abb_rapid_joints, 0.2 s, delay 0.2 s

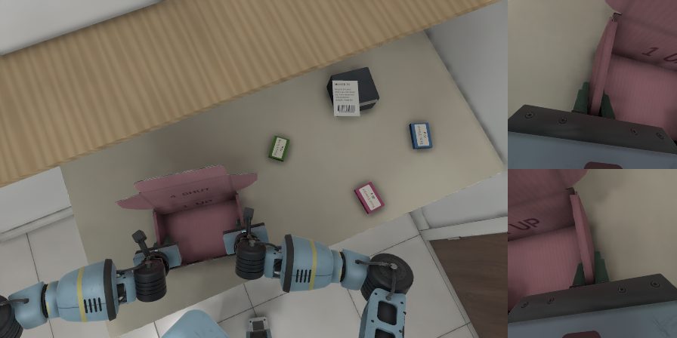R joints 69 36 -77 115 24 -83 74, 467 -128 28, 49 2 -87, 4 -100 0, 9. L joints 93 30 -105 114 34 -77 100, 457 100 25, 47 0 -88, 4 -100 2, 14. Torso joints 438. Base. Camera 365 -133 1069, 24 -5 -97, -18 -98 1
T_ROB_R: MoveAbsJ [68.8,35.8,-77.1,115.5,24.1,-83.0,74.1], vmax, fine, tool0;
T_ROB_R: g_MoveTo 8.7;
T_ROB_L: MoveAbsJ [92.9,29.8,-105.5,113.8,34.4,-76.9,99.6], vmax, fine, tool0;
T_ROB_L: g_MoveTo 14.1;
Set_torso [438.2];
Set_base [0.0,0.0,0.0];

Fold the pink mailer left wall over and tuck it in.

T_ROB_R: MoveAbsJ [69.9,37.2,-75.7,120.5,24.2,-85.8,74.6], vmax, fine, tool0;
T_ROB_R: g_MoveTo 22.7;
T_ROB_L: MoveAbsJ [94.9,30.4,-104.6,118.4,34.0,-82.0,101.2], vmax, fine, tool0;
T_ROB_L: g_MoveTo 24.1;
Set_torso [437.1];
